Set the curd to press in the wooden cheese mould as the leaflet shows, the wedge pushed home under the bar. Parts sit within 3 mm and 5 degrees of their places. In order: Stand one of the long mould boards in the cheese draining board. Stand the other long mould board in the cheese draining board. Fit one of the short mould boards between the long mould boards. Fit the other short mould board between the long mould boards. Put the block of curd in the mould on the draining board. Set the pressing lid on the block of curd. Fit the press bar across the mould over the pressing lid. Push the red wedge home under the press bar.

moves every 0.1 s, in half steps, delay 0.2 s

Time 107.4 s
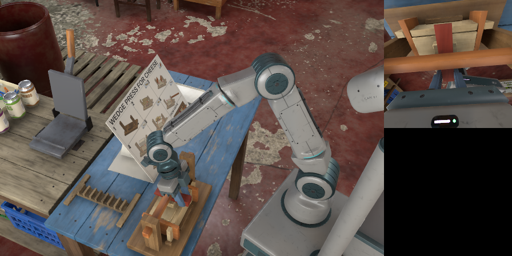C545 R495738410528595488540500592027e551635434

R491500505
R493498504
R494498502
hold
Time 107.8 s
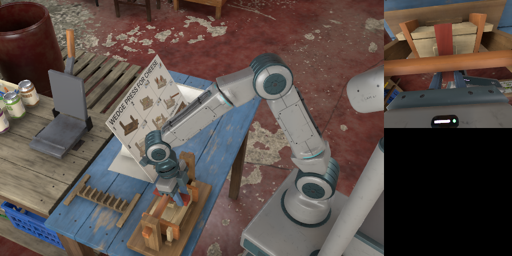C545 R493738411528595488540500592027e550635435

hold
hold
hold
R502500499
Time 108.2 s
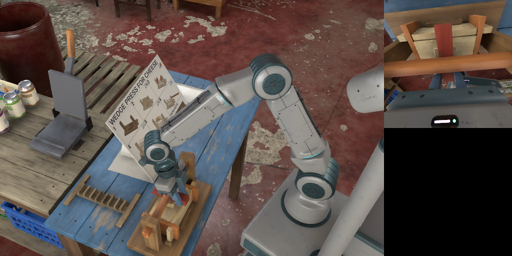C545 R493738411528595488540500592027e550635435

hold
hold
hold
R501498502500500500515
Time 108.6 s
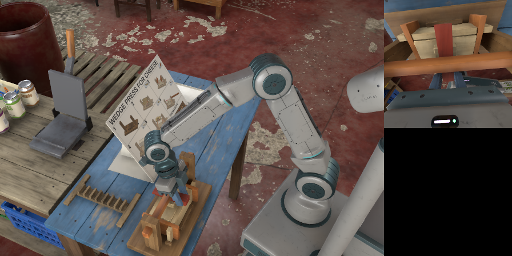C545 R493738411528595488540500592027e550635435

hold
hold
hold
R500492500
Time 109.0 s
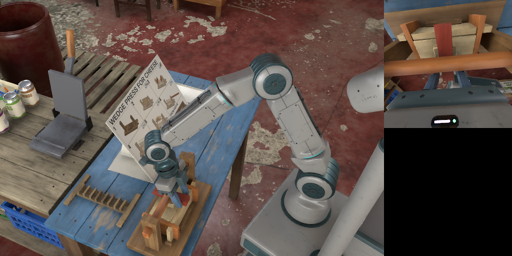C545 R493738411528595488540500592042e550635435

R500478500
R503460497
R512446495
R521432490500500500518
R531420487
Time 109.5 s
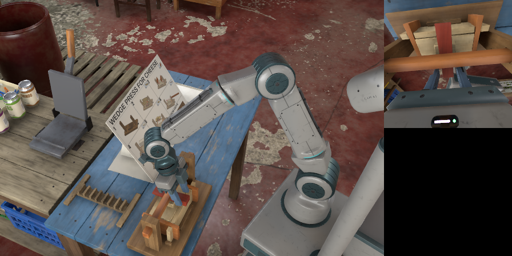C545 R493734411528595488540500592042e552634434

R534418484
R531428487
R523446491
R516464494
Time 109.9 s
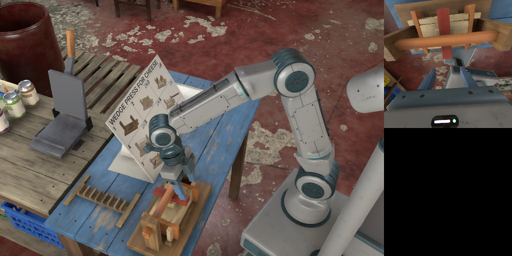C545 R499719408527595488540500592060e563628430

R509480498
hold
hold
hold
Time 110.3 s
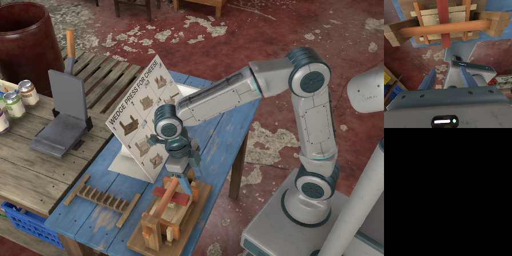C545 R502711407528595488540500592060e569626427

hold
hold
hold
hold
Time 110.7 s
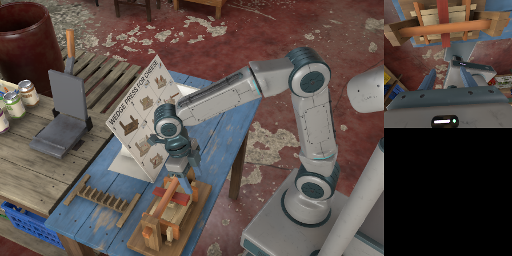C545 R502711407528595488540500592060e569626427

hold
hold
hold
hold
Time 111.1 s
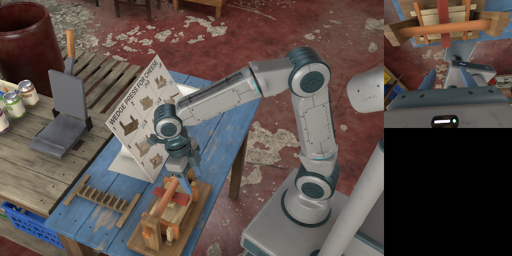C545 R502711407528595488540500592060e569626427

done
